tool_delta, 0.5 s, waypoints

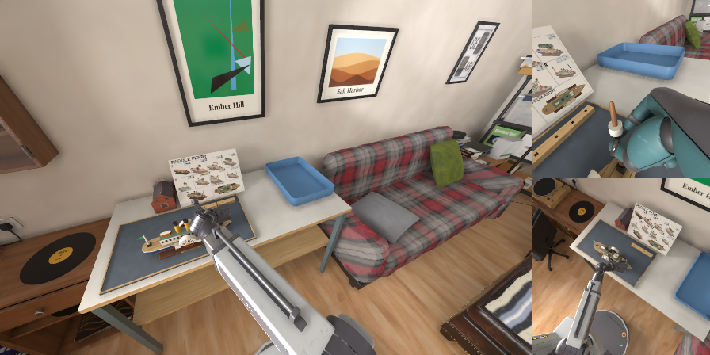R -239 654 612, -41 75 52, 80 2 60, 0, tips 16 43 122, 16 62 122, 6 34 78, -8 30 70, -18 31 62. Base. Camera 812, 0 58 81, 100 0 0

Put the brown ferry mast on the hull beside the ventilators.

R498499502500500499500t500506498i500496500m500499500r500500499l501501500 B500500500
